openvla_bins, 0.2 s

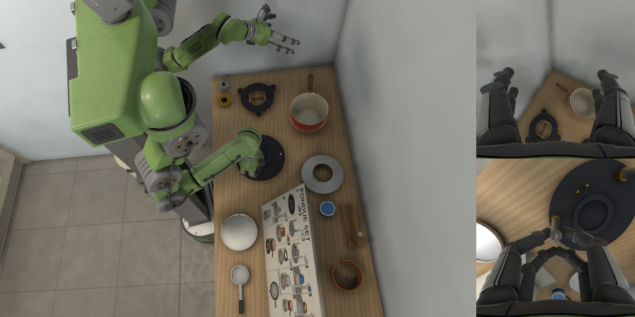R 60 42 1263, 11 38 92, 48 -83 29, 10, tips 18 -12 146, 18 14 146, -18 5 145, -18 -4 146. L 153 -440 1127, 78 -18 61, 48 78 -40, 126, tips 18 74 147, 18 -74 147, -18 -74 147, -18 74 147. Base. Camera 2040, -11 -39 -91

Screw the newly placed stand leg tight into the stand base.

123 132 127 138 163 209 0 128 128 128 128 128 128 128 128 128 128 128 128 128 128 128 128 128 128 255 128 128 128 128 128 128 128 128 128 128 128 128 128 128 128
